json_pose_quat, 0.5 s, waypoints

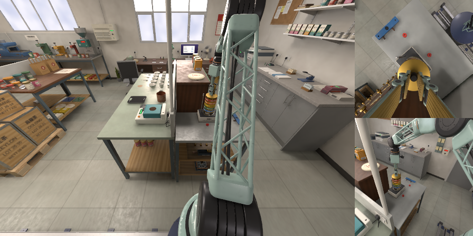R 597 -734 304, 0 0 -100, -1 100 0, 21. Base. Camera 46 155 805, 59 -50 -63, -65 -76 0
{"arm": {"position": [0.597, -0.734, 0.304], "rotation": [0.001, 0.005, -1.000, -0.001], "gripper": 0.021}, "base": [0.000, 0.000, 0.000]}

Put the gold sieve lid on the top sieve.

{"arm": {"position": [0.597, -0.734, 0.292], "rotation": [0.000, 0.005, -1.000, -0.001], "gripper": 0.000}}
